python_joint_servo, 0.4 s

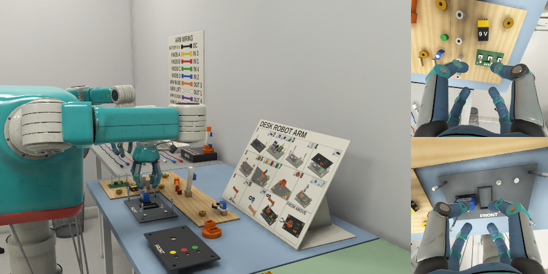R joints 90 19 -77 101 -93 86 62, 345 31 77, -1 1 -100, -79 -61 0, 41, tips 0 -27 123, 27 0 123, 0 27 123, -27 0 123. L joints 62 74 -49 133 -87 95 -54, 344 278 126, 0 1 -100, -59 -81 -1, 50, tips 0 31 123, 32 0 123, 0 -31 123, -31 0 123. Torso joints 377. Base. Camera 5 -1112 450, 42 89 -19, 90 -43 -1
right.servo_j([1.563, 0.340, -1.340, 1.771, -1.622, 1.494, 1.081])
right.gripper.move(0.041)
right.move_thumb(0.000, -0.027, 0.123)
right.move_index(0.027, 0.000, 0.123)
right.move_middle(0.000, 0.027, 0.123)
right.move_ring(-0.027, 0.000, 0.123)
left.servo_j([1.085, 1.295, -0.862, 2.320, -1.525, 1.665, -0.947])
left.gripper.move(0.050)
left.move_thumb(0.000, 0.031, 0.123)
left.move_index(0.032, 0.000, 0.123)
left.move_middle(0.000, -0.031, 0.123)
left.move_ring(-0.031, 0.000, 0.123)
torso.move(0.377)
base.move(0.000, 0.000, 0.000)

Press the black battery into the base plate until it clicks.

right.servo_j([1.474, 0.625, -1.345, 2.065, -1.653, 1.483, 1.268])
right.move_ring(-0.027, 0.000, 0.124)
left.servo_j([1.084, 1.100, -0.968, 2.305, -1.673, 1.672, -0.807])
left.move_thumb(0.000, 0.032, 0.123)
left.move_middle(0.000, -0.032, 0.123)
left.move_ring(-0.032, 0.000, 0.123)
